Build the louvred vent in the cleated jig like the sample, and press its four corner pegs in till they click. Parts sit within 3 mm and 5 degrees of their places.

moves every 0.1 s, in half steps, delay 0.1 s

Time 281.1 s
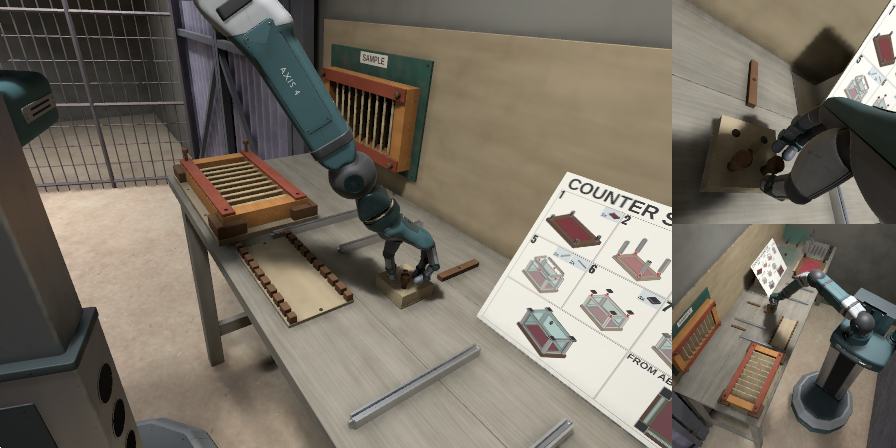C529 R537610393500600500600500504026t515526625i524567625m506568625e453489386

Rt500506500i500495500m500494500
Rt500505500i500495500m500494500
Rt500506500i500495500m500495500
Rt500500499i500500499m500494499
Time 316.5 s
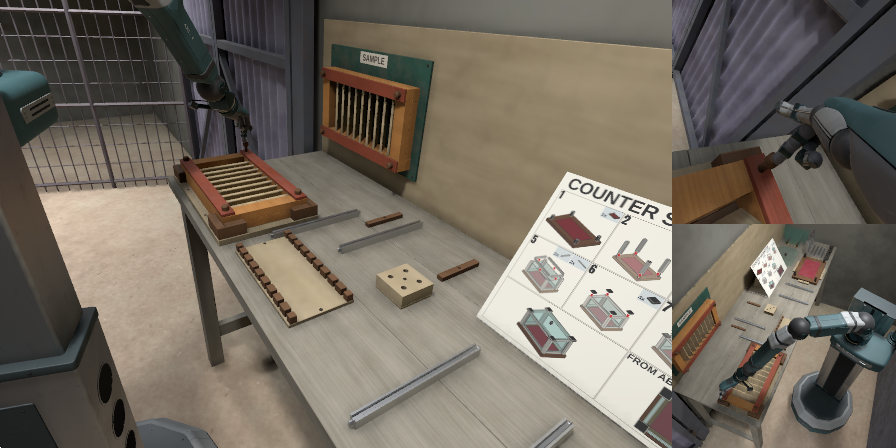C529 R428597552506599515535484592000t552587590i515558627m506544574e398484462

R499540497t479458490i497492497
R499538497t479458490i497491497
R499530497t478457489i497491497
R499522494t479458490i497490496
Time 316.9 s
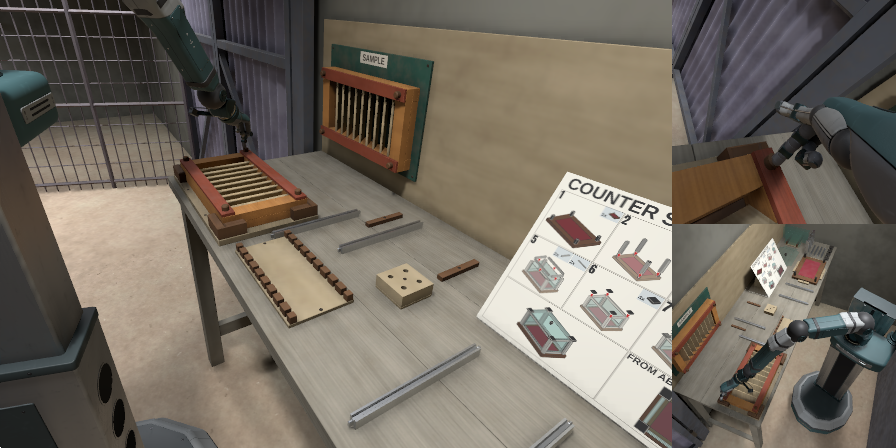C529 R428602552506599516535483592000t552587590i516555626m506544574e398488462

R498522496497500501500t480458489
Rt478457489i497489496
Rt478457489i497488496
R497510493t478457489i498488496
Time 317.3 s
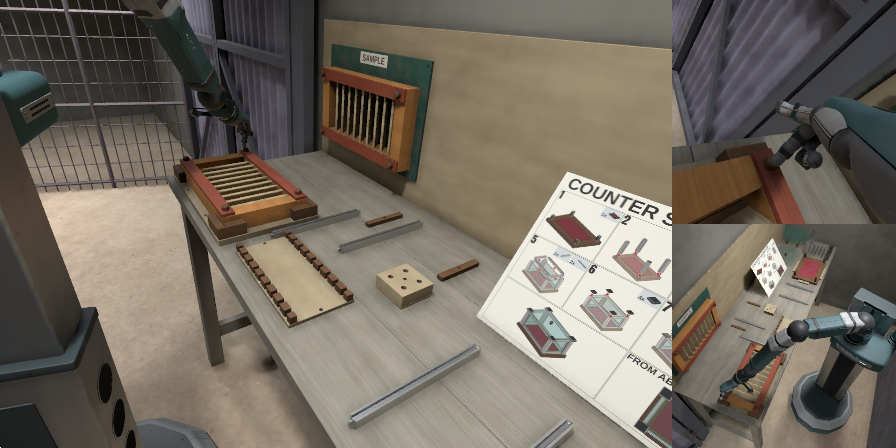C529 R428602552506598517535482592000t552587590i516554626m506544574e398489462

R499492494t479458490
R504464491493500503500t479458489
R511432483491502503500t478457489i497491496
R518418469481504507500t479458490i495497499
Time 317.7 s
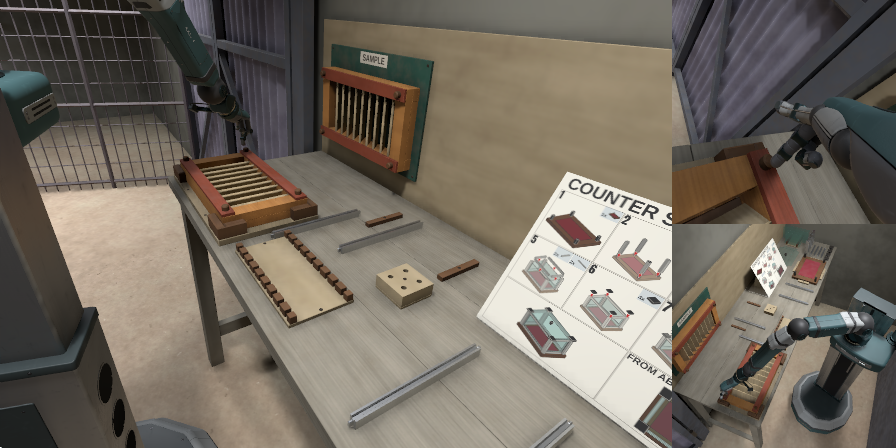C529 R429597551505599513536486592000t552587590i516552625m506544574e398485462

R528422456474506512500t479459490i495499499
R532428450468508513500t478457489i495499499
R534428448467508514500t479458490i496497499
R533426445467508514500t480458489
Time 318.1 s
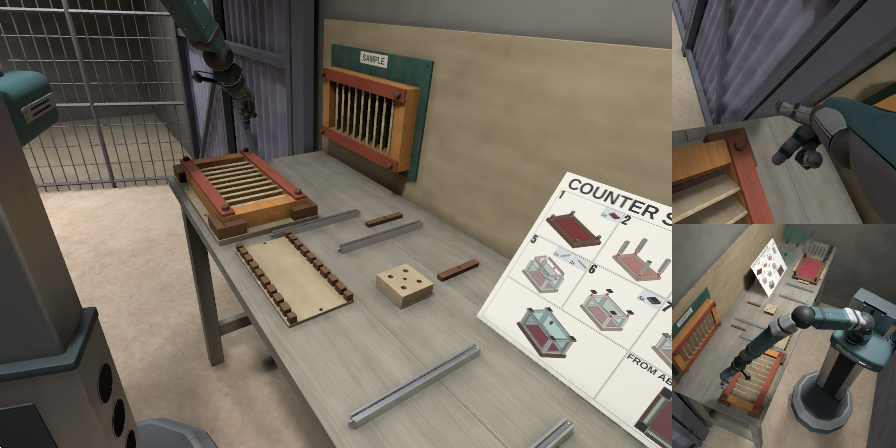C529 R434581541498600495540506591000t552587590i516556627m506544574e400470456

R531428444469508515500t478457489i496495498
R529430445469510515500t478457488i496494498
R527428446469510515500t479458489i496494498
R529428445469508515500t479458490
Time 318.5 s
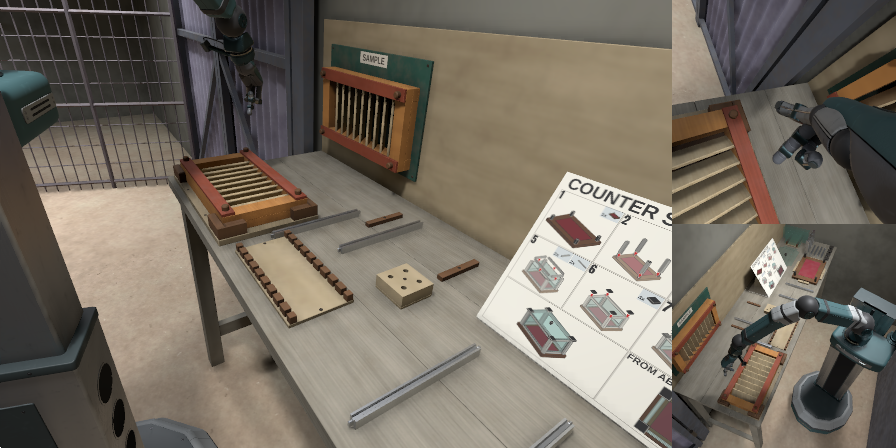C529 R440566528486595474544530585000t552587590i515559627m506544574e403460451

R526428445470508517500t480458489
R522434447470508517500t479458490i496494498
R520442454473508516500t479458489
R517454463480506513500t479458490i496494498
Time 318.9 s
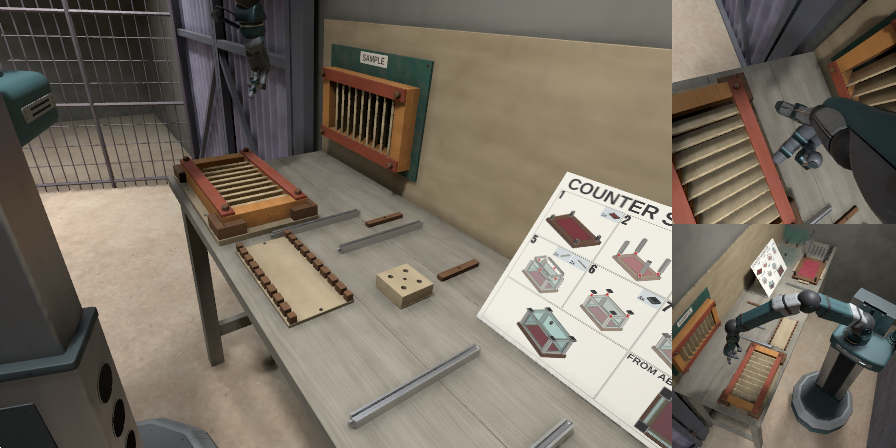C529 R444551517474586456544551574000t552587590i515559627m506544574e406457447

R509468475485504509500t478457489
R504482486t479458490
R502494494496500502500t480459490
Rt478457489
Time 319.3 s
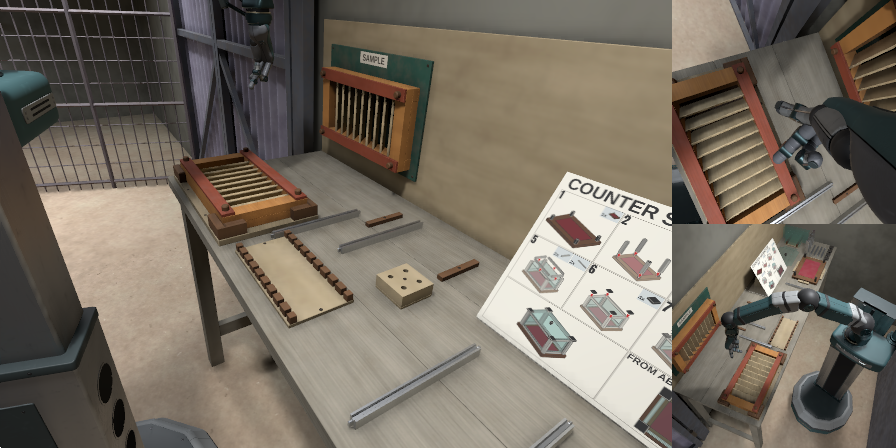C529 R446545512468580450543560568000t552587590i515559627m506544574e408457446

Rt478457488
Rt480459493
Rt480459494i496500499m500500502
Rt479453514i495515501m500499514
Rt476437528i495531500m498515536
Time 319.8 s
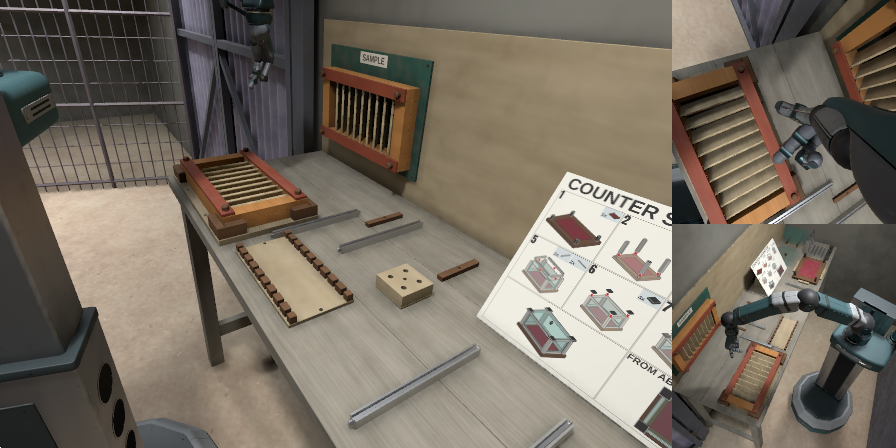C529 R446545512468580449543560567000t552587590i515559627m506544574e408458446

Rt475419535i498539497m497547547
Rt470398536i500530495m498559534
Rt471397538i501518496m499547513
Rt469394536m501522500
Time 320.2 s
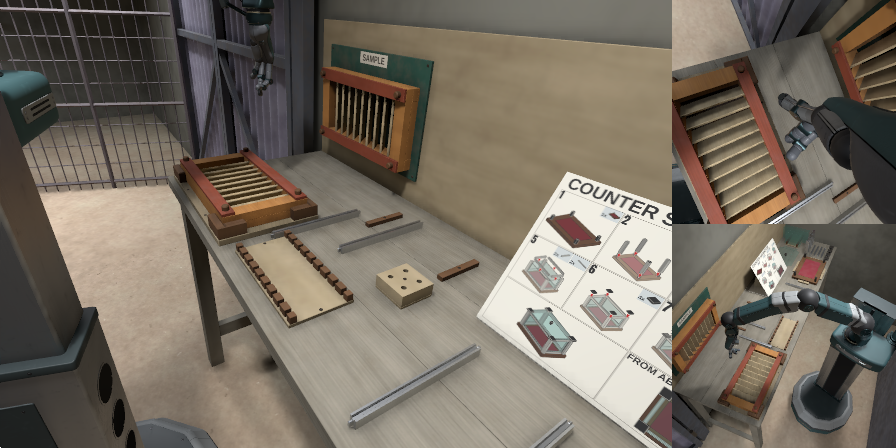C529 R446545512468580449543560567000t555591584i513599626m503583625e408458446

Rt470393535m502508499
Rt470394536
Rt474396536
Rt471396536i499500500
Rt471396536
Rt470392534
Rt471393535
Rt470392534
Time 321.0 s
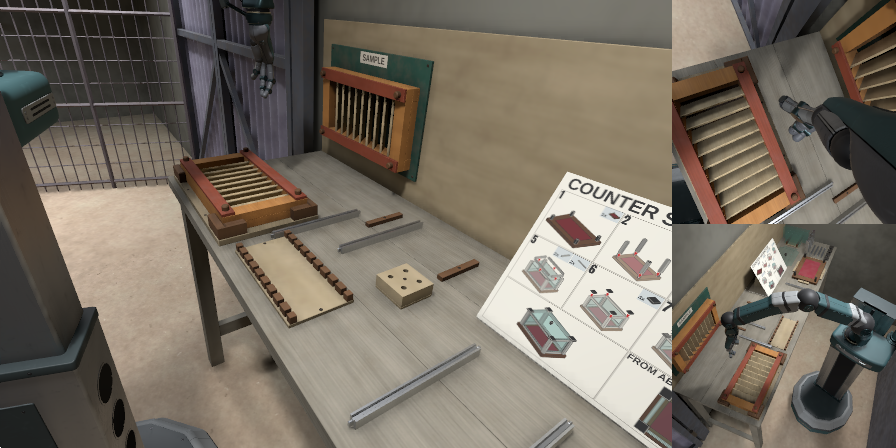C529 R446545512468580449543560567001t552591586i514608623m503606625e408458446

Rt470393534i499500500
Rt473395535i499500500
Rt471395535i500499500
Rt470396535i500499500
Rt469391534i500501500
Rt470392534i500501500
Rt470391534
